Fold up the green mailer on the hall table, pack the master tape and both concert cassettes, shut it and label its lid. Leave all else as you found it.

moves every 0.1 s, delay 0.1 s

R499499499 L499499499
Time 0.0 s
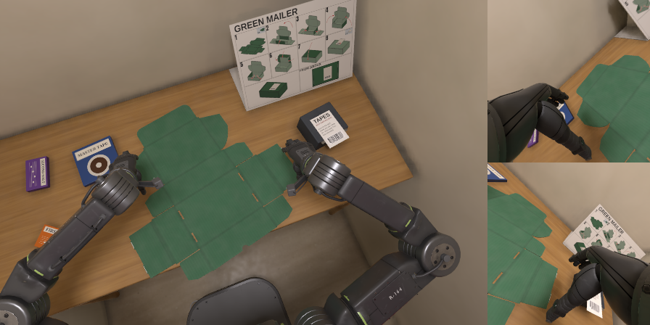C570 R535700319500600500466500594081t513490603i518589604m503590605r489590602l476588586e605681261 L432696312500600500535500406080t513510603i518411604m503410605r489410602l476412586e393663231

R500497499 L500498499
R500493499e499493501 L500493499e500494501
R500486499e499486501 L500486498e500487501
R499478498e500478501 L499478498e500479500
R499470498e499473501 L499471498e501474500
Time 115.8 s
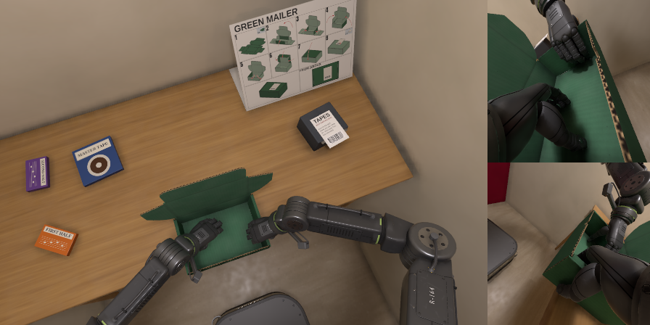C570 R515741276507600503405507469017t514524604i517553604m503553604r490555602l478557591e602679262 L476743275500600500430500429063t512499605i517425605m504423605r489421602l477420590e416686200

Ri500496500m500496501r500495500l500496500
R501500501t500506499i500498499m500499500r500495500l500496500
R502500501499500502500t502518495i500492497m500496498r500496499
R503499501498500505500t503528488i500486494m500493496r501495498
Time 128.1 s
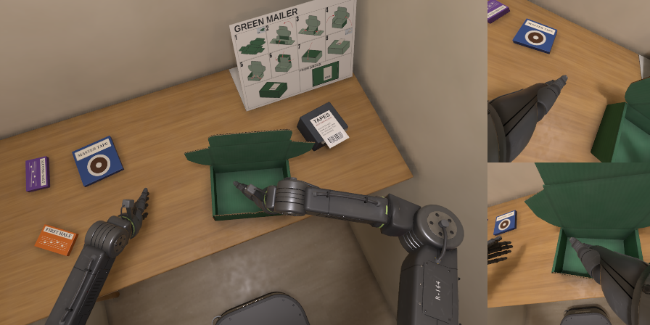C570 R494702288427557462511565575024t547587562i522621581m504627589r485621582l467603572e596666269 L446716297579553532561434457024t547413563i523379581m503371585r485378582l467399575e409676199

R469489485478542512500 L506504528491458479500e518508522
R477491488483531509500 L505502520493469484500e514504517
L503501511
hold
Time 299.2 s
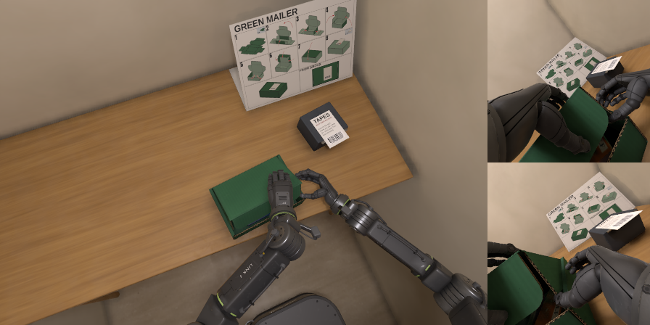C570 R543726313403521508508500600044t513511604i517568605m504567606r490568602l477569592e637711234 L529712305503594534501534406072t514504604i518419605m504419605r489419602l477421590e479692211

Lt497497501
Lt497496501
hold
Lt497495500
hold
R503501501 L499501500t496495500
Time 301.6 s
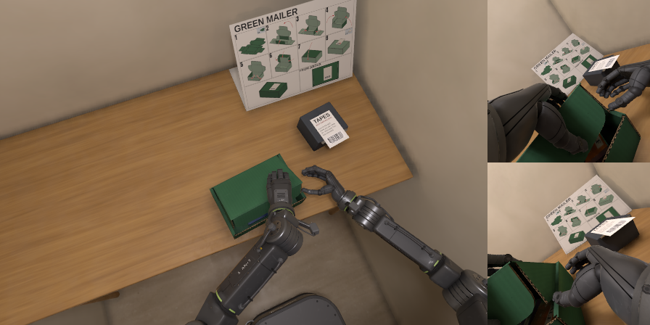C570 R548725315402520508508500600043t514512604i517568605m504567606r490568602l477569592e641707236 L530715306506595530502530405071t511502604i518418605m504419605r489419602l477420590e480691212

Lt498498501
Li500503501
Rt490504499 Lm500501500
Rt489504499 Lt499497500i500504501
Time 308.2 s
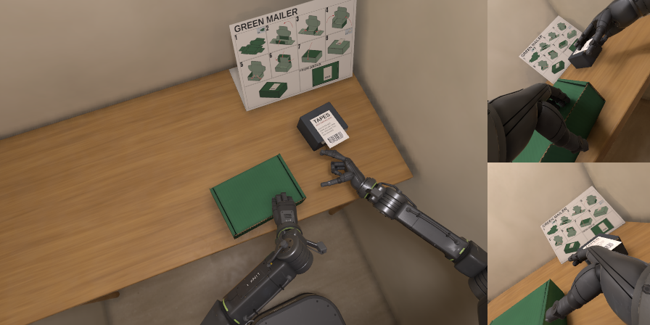C570 R561717322403521508508500600081t513489603i520589604m505589605r492533557l482533551e651696242 L533726291499599517503517401070t513502604i518420605m503420605r489419602l477420590e480696208

R506502504513500493500t500509501i500496501m500496500 L499489498
R513505509526501487500t500512501i500490501m500490500 L497476498
R520508513537503481500t500512501i500488501m500488500 L494465497m500502500
R522510513541505478500t500512500i500489500m500488500 L489462496499501501500t500496500i500502500m500503499r500503500l500503501e487481507
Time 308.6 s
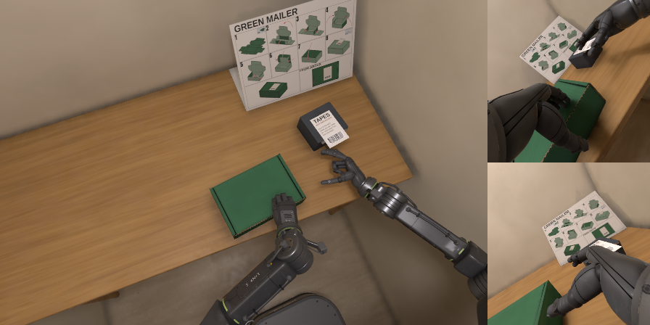C570 R562718324404525510508489599075t513497604i520584606m505585605r492533556l482533551e651697241 L532724291499599517503517401068t513502604i518420605m503424606r489419602l477420590e479695208

R523511513541507477500t500512500i500489500m500488500 L475471503493511506500t500491500i500508500m500507499r500508500l500508502e476464511
R522511513541509476500t500513500i500489500m500488500 L460481512486522510500t500487500i500511500m500512500r500512500l500512502e471452514
R522512514540511476500t500513500i500489500m500488500 L445488520482530511500t500487500i500511500m500505500r500512500l499509500
R522513514539513475500t500511500i500489500m500488500 L436489525482532507500t500495500i500510500m500505500r500506500l499503499
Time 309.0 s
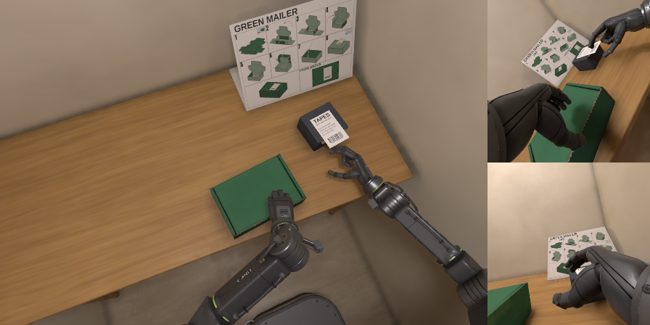C570 R571722330414540533504441581042t513513605i520567606m505567605r492533556l482533551e645706234 L524715292493599509489508401048t513492604i518429606m503433605r490429602l477431593e471682212

R522513514537516475500t500501500i500498500m500498500 L431489526486530501500t500496500i500505500m500503500r500505500l500500499
R522513513536518474500t501511497i499493498m500493498r500500498l500500498 L430488526491527495500t500501500i499500500m500501500l500501500
R521513513535520474500t500502500i500495500m500496500r500500499l500500499 L429489524498523492500t500491499i500504499m500503499r500503500
R520513512532521475500t500503500 L432491522504518490500t500499500i500502500m500501500l500501500
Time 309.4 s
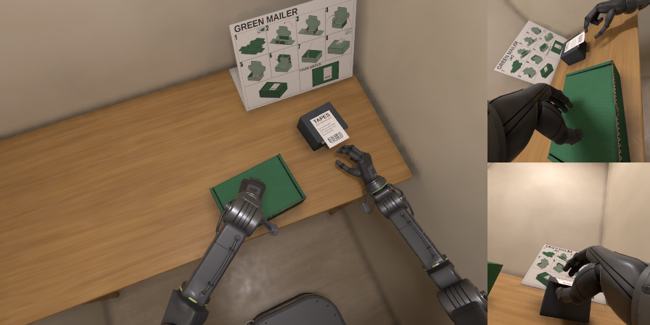C570 R577725335431541559496416555028t513520604i520561605m505560605r492533556l482533550e637712230 L506712300491599495461492408039t513487604i518435606m503436605r490434602l477433592e467674214

R514509509523516481500t499500500i501500500m500499500 L450494515506512492500t500495500i500504500m500502500
Rt501515496i499493498m500492497r500501499l500500499 L471496508t500502500i500499500m500500501
R503501501t500502500i500498500m500498500r500501500l500500501 L489498502t500501500
Rt501507498i499494499m500496499r500501499l500500499 Lm500499500
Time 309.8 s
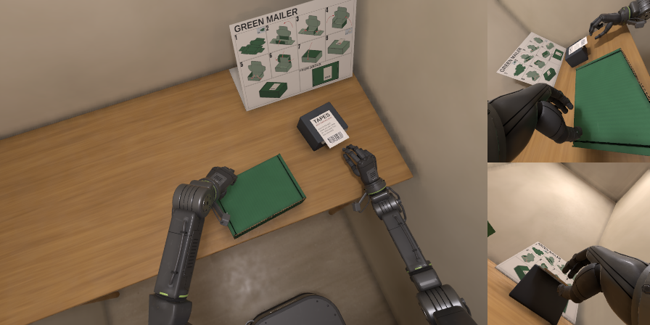C570 R583729339452535581484406531016t513526603i520555605m505554604r492534555l482533549e627717228 L489710306500600499446499416033t513483604i518438605m503437605r490436602l477434592e466672214

Rt499492502i501503501m500504501r500500501l500500501
hold
hold
hold
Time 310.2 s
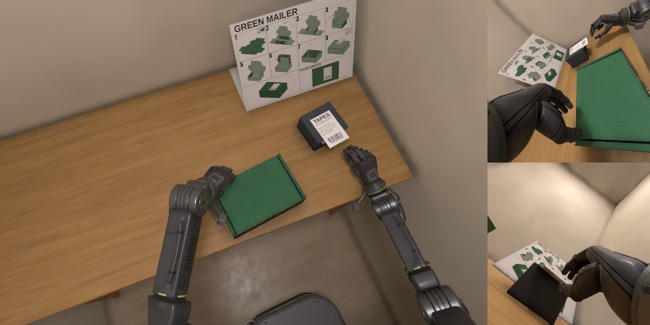C570 R583729339454534582483406530016t513526604i520554605m505554604r492534555l482533550e626717228 L488710306500600500446500416036t513485604i518436605m503436605r490436602l477434592e466672214

hold
R501498500
hold
hold
hold
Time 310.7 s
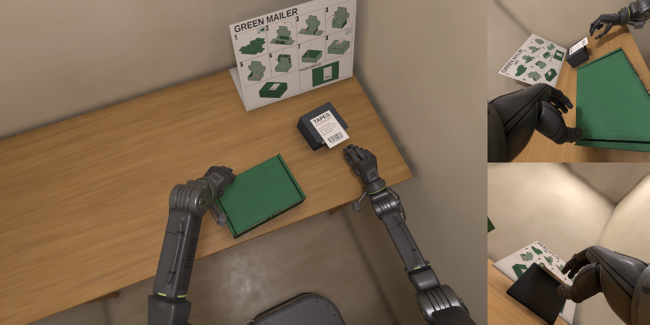C570 R584729339454534582483406530020t512523604i520555605m505556605r492534555l482533550e626717228 L488710306500600500446500416036t513485604i518436605m503436605r490436602l477434592e466672214

hold
R496498505
R492497511
R488497516
R487497518
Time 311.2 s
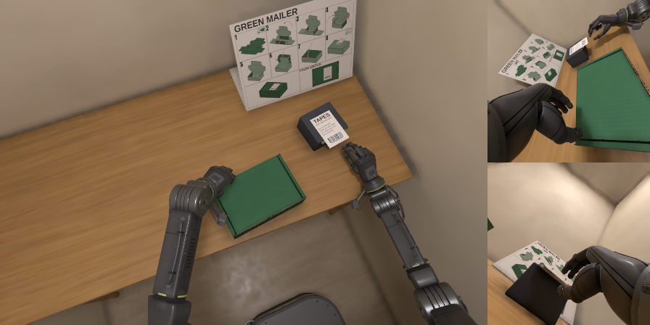C570 R582728341454534582483406530020t512523604i520555605m505556605r492534555l482533550e625716230 L488710306500600500446500416036t513485604i518436605m503436605r490436602l477434592e466672214

R487498519
R488498518
R492498513
hold
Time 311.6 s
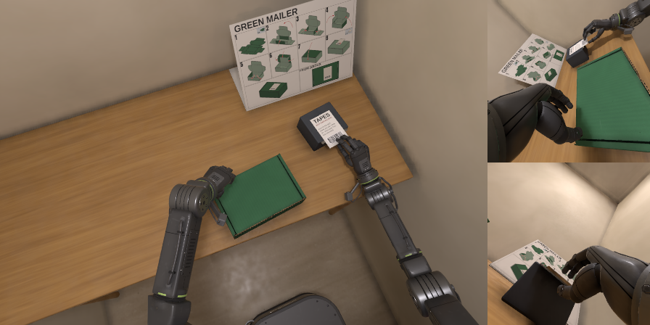C570 R578728348454534582483406530020t512523604i520555605m505556605r492534555l482533550e620713238 L488710306500600500446500416036t513485604i518436605m503436605r490436602l477434592e466672214

hold
Rt500503500i500497500m500498501
Rt500505500i500495500m500496501
Ri500495500m500496500
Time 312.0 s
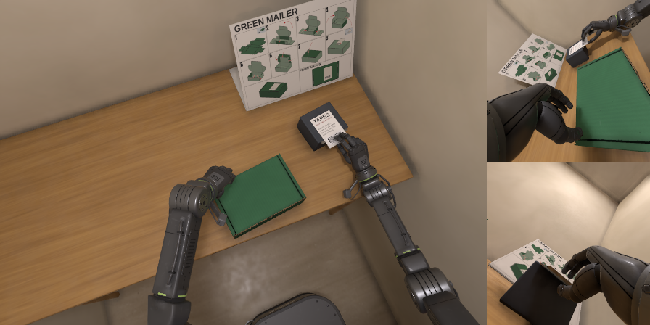C570 R578728349454534582483406530017t512524604i520554605m505555605r492534555l482533550e619713238 L488710306500600500446500416036t513485604i518436605m503436605r490436602l477434592e466672214

Rt500504500i500494500m500494500
Rt500504500i500494500m500495500
Rt500504500i500494500m500495500
Rt500504500i499494500m500494500
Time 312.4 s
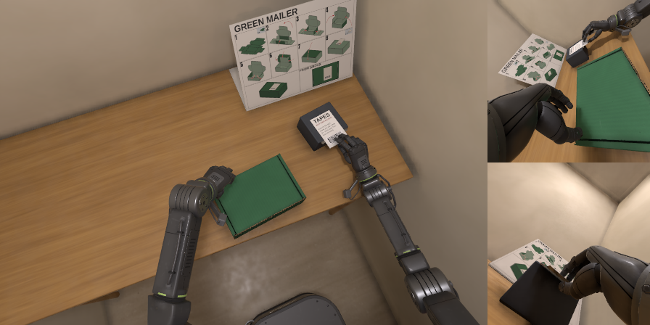C570 R578728349454534582483406530004t513530604i521547606m505548606r492534555l482533550e619713238 L488710306500600500446500416036t513485604i518436605m503436605r490436602l477434592e466672214

Rt500504500i499499499m500495499
Rt500504500m500497499
Rt500505500m500500499
Rt500504498i499494499m500496498
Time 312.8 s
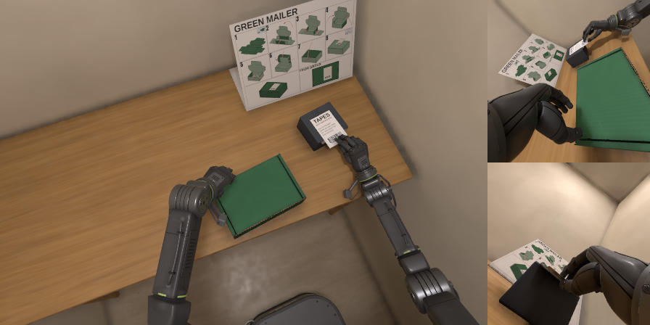C570 R578728349454534582483406530000t513533605i520546605m505546606r492534555l482533550e619713238 L488710306500600500446500416036t513485604i518436605m503436605r490436602l477434592e466672214

Rt500504498i499493499m500495498r500500497l500500498
Rm500494498
Rt501505498m500496498l501500498
Ri499496499r500500498l501500498
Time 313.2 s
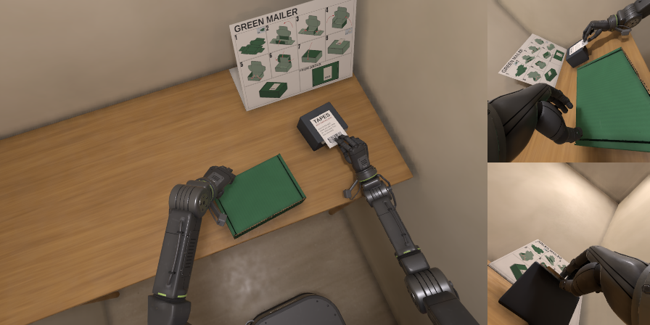C570 R578727349454534582483406530000t513533604i520544606m506544605r492534553l482533548e619713238 L488710306500600500446500416036t513485604i518436605m503436605r490436602l477434592e466672214

Rr500500498
Rl500500498
R500499498r500501498
R504493490
R509485482
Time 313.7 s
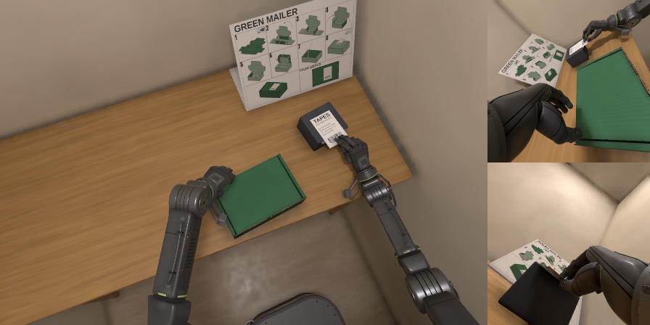C570 R578727349454534582483406530000t513533604i520544606m506544605r492534550l482533546e619713238 L488710306500600500446500416036t513485604i518436605m503436605r490436602l477434592e466672214

R514477475
R517471470
R515468472 L501498497
R512468475
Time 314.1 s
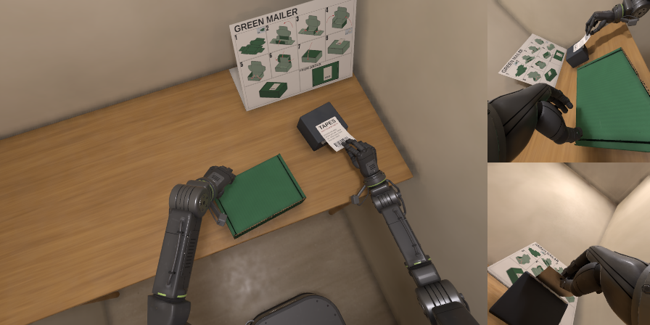C570 R582720341454535582483406530000t513533604i520543606m506543605r492535550l482533546e628716229 L488710306500600500446500416036t513485604i518436605m503436605r490436602l477434592e466672214

R511468478
R511469479501500500500
R508476483
hold
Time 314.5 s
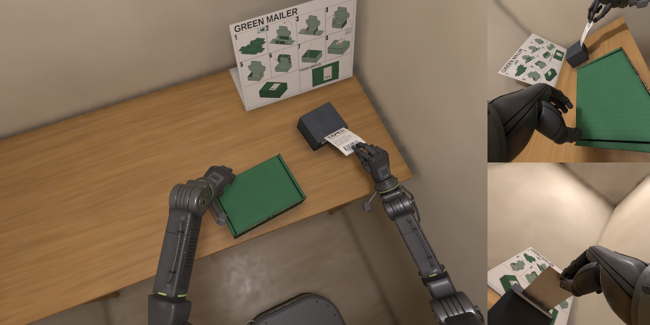C570 R585711335454535582483406530000t513533604i520543606m506543605r492535550l482533546e634716224 L488710306500600500446500416036t513485604i518436605m503436605r490436602l477434592e466672214

hold
hold
hold
R500499499
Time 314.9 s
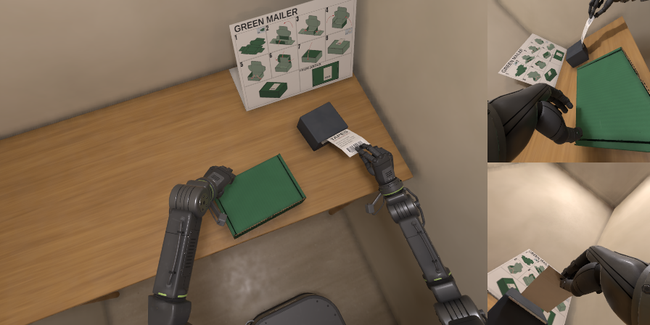C570 R586709334454534582483406530000t513533604i520543606m506543605r492535550l482533546e637716222 L488710306500600500446500416036t513485604i518436605m503436605r490436602l477434592e466672214

hold
Re503497503
R500499499e509494506
Re514491508
